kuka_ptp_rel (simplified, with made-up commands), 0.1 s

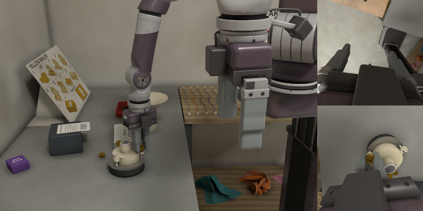R joints -21 40 42 84 1 14 -94, 405 -56 901, 1 1 -100, 91 42 1, 21. L joints 51 -1 31 95 0 55 -51, 277 461 1195, -1 0 -100, 0 -100 0, 94. Torso joints 844. Base. Camera 429 899 1399, -8 -93 -36, -99 10 -3

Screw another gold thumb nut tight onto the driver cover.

R: PTP_REL {A1 -0.01, A2 0.09, A3 -0.16, A4 0.13, A5 -0.33, A6 0.12, A7 13.15}
R: GRIP(14.7)
